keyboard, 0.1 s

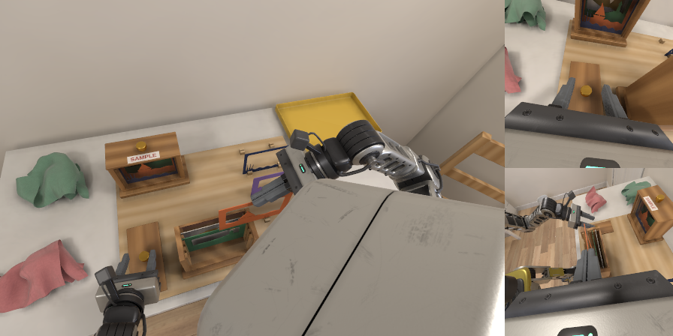R 57 453 221, -75 61 -25, -31 0 95, 0. L -208 662 154, -14 57 81, 98 0 17, 50. Base. Camera 737, 8 84 54, 100 -10 0

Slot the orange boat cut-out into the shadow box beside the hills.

R> a19 f1 s8 x1
